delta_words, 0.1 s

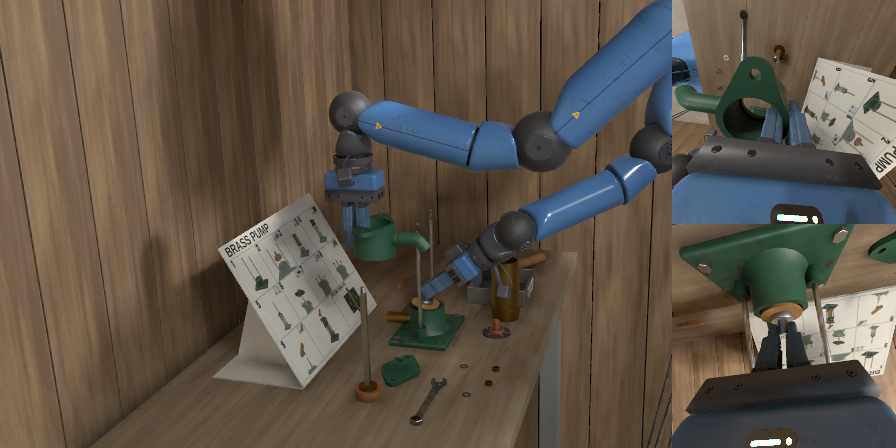R 157 618 1638, -74 60 29, -36 0 -93, 12. L 12 436 1424, 0 100 0, -93 0 37, 11. Base. Camera 1497, -2 27 96, 100 6 0

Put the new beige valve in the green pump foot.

R right 4 near 2 close 12 L right 1 up 3 tipright 1 close 11 B500500500
